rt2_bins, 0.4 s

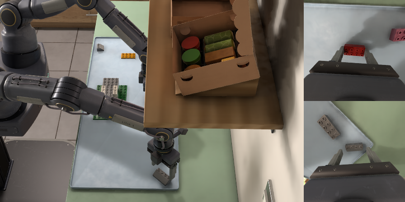R 654 -366 58, 0 0 -100, 72 -69 0, 75. L 598 28 26, 0 0 -100, -5 -100 0, 62. Base. Camera 646 -1363 1449, -2 69 -72, 100 2 -1

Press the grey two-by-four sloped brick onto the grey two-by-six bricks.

0 128 128 128 128 128 128 80 110 128 166 128 128 87 133 128 128 128
